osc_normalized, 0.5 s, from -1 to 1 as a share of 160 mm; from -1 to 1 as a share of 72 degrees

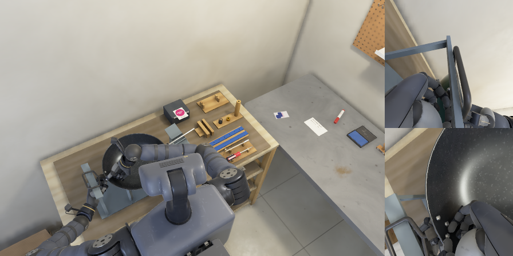R 510 115 180, -10 86 -50, 48 -40 -79, 4, tips 18 33 106, 18 61 108, 6 44 74, -10 41 66, -22 39 60. L 513 118 176, 2 -92 38, -96 8 25, 0, tips 18 -37 107, 19 -54 108, 7 -44 65, -10 -41 59, -22 -40 53. Base. Camera -295 183 1478, 52 -34 -78, -52 -85 2

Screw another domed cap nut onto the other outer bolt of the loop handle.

[0.003, 0.000, -0.004, 0.001, -0.003, 0.002, 1.00, -0.001, 0.022, -0.003, 0.006, -0.040, -0.003, 0.000, 0.000, 0.000, 0.000, 0.000, 0.000, 0.000, 0.000, 0.000, 0.000, 0.000, 0.000, 0.000, 0.000, 0.000, 1.00, 0.000, 0.000, 0.000, 0.000, 0.000, 0.000, 0.000, 0.000, 0.000, 0.000, 0.000, 0.000, 0.000, 0.000, 0.000, 0.000, 0.000, 0.000]
